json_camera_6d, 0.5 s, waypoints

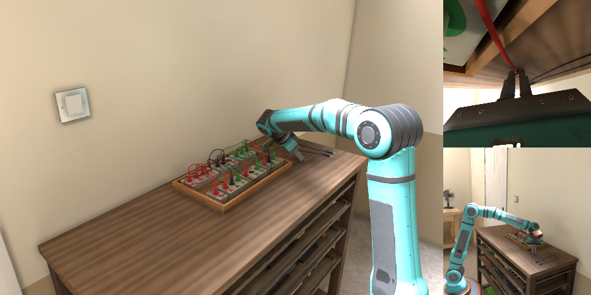R 330 39 1395, 64 61 46, -26 -39 88, 10. Base. Camera 632, -1 -91 -41
{"arm": {"position": [0.330, 0.039, 1.395], "rotation": [-0.722, 0.686, 0.090, -0.261, -0.390, 0.883], "gripper": 0.010}, "base": [0.000, 0.000, 0.000]}

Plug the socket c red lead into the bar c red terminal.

{"arm": {"position": [0.301, -0.012, 1.351], "rotation": [-0.821, 0.548, 0.161, -0.217, -0.560, 0.800], "gripper": 0.000}, "base": [0.000, 0.000, 0.000]}
